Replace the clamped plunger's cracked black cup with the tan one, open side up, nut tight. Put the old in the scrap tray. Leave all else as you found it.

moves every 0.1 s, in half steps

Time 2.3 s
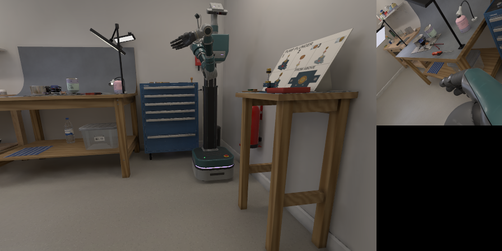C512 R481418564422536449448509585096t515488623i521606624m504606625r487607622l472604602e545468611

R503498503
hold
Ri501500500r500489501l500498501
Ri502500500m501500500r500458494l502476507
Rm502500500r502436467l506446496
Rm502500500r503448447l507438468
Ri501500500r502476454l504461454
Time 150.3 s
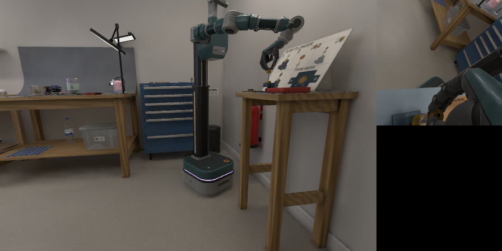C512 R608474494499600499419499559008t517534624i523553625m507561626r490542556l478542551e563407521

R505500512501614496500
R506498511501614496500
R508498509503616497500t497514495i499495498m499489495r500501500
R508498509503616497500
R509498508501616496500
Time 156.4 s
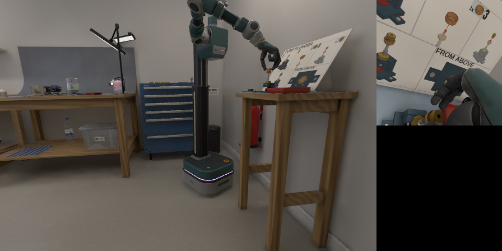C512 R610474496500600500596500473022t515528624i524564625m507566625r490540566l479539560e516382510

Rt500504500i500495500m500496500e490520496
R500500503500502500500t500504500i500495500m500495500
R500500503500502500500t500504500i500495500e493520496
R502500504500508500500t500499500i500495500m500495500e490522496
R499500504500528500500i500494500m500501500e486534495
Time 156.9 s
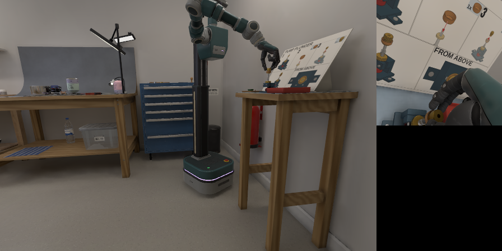C512 R609474496500600501595500469014t515530625i524557626m507561626r490540566l479539560e513387509

R502500504500548500500i500495500e487550494
R500500503500562500500i500494500e497558495
R499500501500576500500t500507499i499498499m499495499l500500499
R501500501500596500500t501513496i498496497m499491497r500500497l500500497
R503498503500610500500t502518495i497494496m499488496l501500497
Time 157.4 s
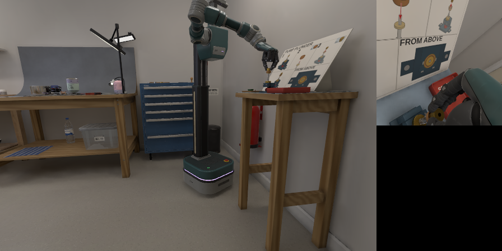C512 R610474496501600501556500417008t515534624i523552625m506563626r490540565l479539558e515397508

R501500501499614501500t501512496i498495497m500490496r500500497
R499500501500616503500t501512496i499495498m500489495r500500497l501501497
R497500503501616501500t499511496m499488494e603508514
R497500503501616501500m499487494r500500497
R496498504501614501500r500500497l500500498
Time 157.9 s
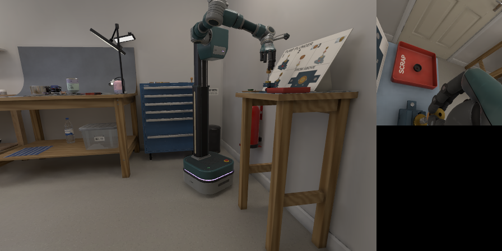C512 R611474495501600500461500408005t517536623i523551624m507563626r490540560l479540555e538400510

R496500507503616503500l500500498e589514526
R495502509503616503500m499486495r500501497l500500498
R496500510501616501500
R496500510503614500500t497511497l500501499e573498533
R498500511503614500500r499501499l500501499
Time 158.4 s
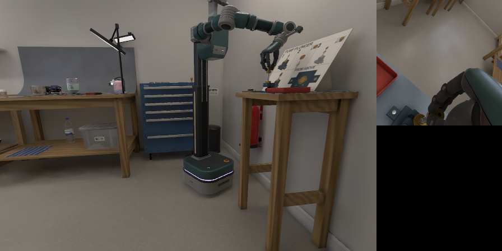C512 R609474494500600499401500483006t518536623i523551624m507562626r490541557l479540552e556403517

R499498513503614500500
R501500514504614498500
R501500514503614497500t495512495i499497499r500501499l500501499
R504500514503616497500
R504500514503616497500
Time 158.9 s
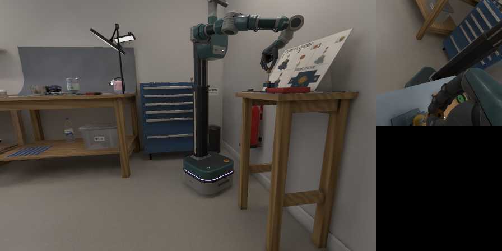C512 R608474494499600499432500574006t518535624i523551624m507562626r490542556l478542551e562409521

R505500512503614497500
R508500512501614496500
R509498511501616496500
R510498509501616496500t494513495i499499500m499489495
R510498506501616496500
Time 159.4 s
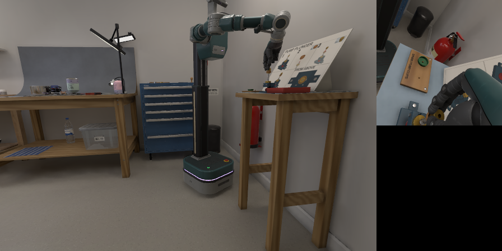C512 R608474496498600500524501597006t517534624i523550624m507561626r490543556l478542551e541412512

R510498506498616496500
R510498504498616496500
R511498502500616494500
R510498501500610494500
R510498501498596496500t494514495i501501500e436442500
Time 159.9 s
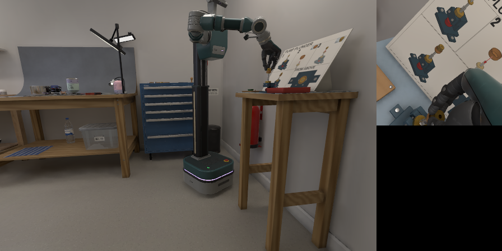C512 R609474497498600501593502536006t516534624i522549624m506560625r490543556l478542551e514410509

R508498500498584496500
R507496498498562496500
R504498498500532494500
Rt498515495i498496498m499490496
R503498497
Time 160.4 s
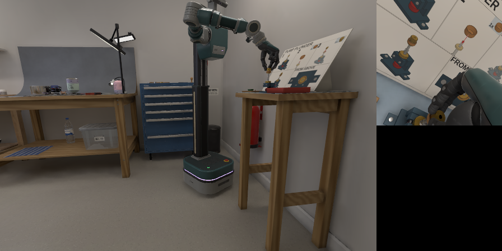C512 R609474497500600501600500501007t514533624i523549623m506560626r490543556l478542551e509401508

R503498497499500499500
Rt498512497i500499500m500493497
Rt499504499m500498499
R501498496499494499500t500499500i500501500m500501500
R501498496497470500500t500499500i500502500m500501500
R500498497497444500500t499498500i500503500m500502500
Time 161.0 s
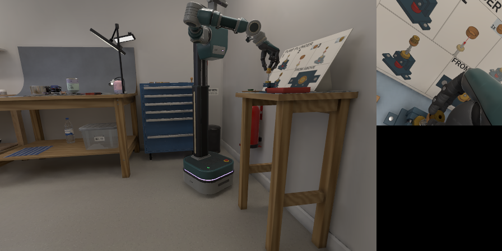C512 R609474497499600501600501508010t515531624i522550624m506562626r490543556l478542551e509402508

R500498497497426497500t499498500i500503500m500502500
R500498497500410497500t499495500i500508501m500506500r500499501l500499501
R500498497500396497500t500494500i501514501m500504500r500497503
R504496498500386497500t500496500i501516501r500498506l501498505
R503496500500384497500t501500500i501511501l501499503
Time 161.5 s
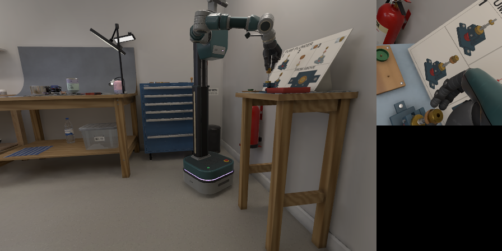C512 R609474496499600500564500577026t514525624i523565625m506567626r490540559l478541552e524411509

R501496501499382499500t501502500i500503501l501499506
R501498501499382499500i500498500r500500502
R501498501499384499500r500500502l500499504
R503498503499384501500r500500502l500500502
R501498501497384500500r500500502
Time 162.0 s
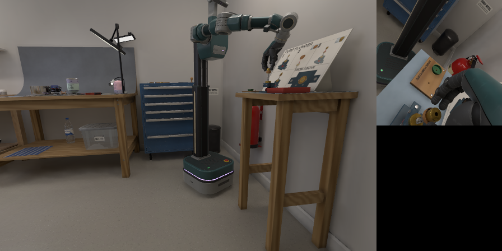C512 R609474496500600500470500596025t515526624i524567625m506567626r490540564l479539559e554411517

R503496503497382500500r500500502
R501496501499382499500
R500496503499382501500
R501498501499384501500
R503498503497386500500
